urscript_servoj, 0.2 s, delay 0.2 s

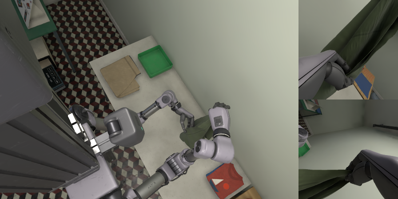R joints 65 -7 108 43 -102 -51, 613 -79 711, 74 25 -62, 3 91 40, 0, tips 11 43 124, 21 50 126, 5 54 127, -11 47 121, -28 48 109. L joints 29 -13 93 59 -90 23, 543 -53 384, -45 -84 -31, -88 47 2, 5, tips 15 -34 124, 21 -53 126, 5 -55 125, -12 -56 122, -30 -56 109. Torso joints 598. Base. Camera 130 -190 1641, 23 30 -93, 87 -49 6
servoj([1.1375, -0.1286, 1.8890, 0.7423, -1.7838, -0.8849]) # right
rq_move(255) # right
set_thumb([0.011, 0.043, 0.124]) # right
set_index([0.021, 0.050, 0.126]) # right
set_middle([0.005, 0.054, 0.127]) # right
set_ring([-0.011, 0.047, 0.121]) # right
set_little([-0.028, 0.048, 0.109]) # right
servoj([0.5140, -0.2212, 1.6205, 1.0357, -1.5718, 0.4040]) # left
rq_move(242) # left
set_thumb([0.015, -0.034, 0.124]) # left
set_index([0.021, -0.053, 0.126]) # left
set_middle([0.005, -0.055, 0.125]) # left
set_ring([-0.012, -0.056, 0.122]) # left
set_little([-0.030, -0.056, 0.109]) # left
set_torso([0.598])
set_base([0.000, 0.000, 0.0000])

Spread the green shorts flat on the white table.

servoj([1.1387, -0.1283, 1.8885, 0.7423, -1.7830, -0.8848]) # right
rq_move(254) # right
set_thumb([0.023, 0.088, 0.094]) # right
set_index([0.019, 0.022, 0.110]) # right
set_middle([0.005, 0.036, 0.117]) # right
set_ring([-0.011, 0.047, 0.122]) # right
set_little([-0.029, 0.049, 0.109]) # right
servoj([0.5150, -0.2209, 1.6192, 1.0360, -1.5714, 0.4035]) # left
rq_move(255) # left
set_thumb([0.015, -0.042, 0.124]) # left
set_index([0.020, -0.047, 0.125]) # left
set_middle([0.005, -0.047, 0.126]) # left
set_ring([-0.011, -0.048, 0.122]) # left
set_little([-0.028, -0.049, 0.109]) # left
set_base([0.000, 0.000, -0.0004])
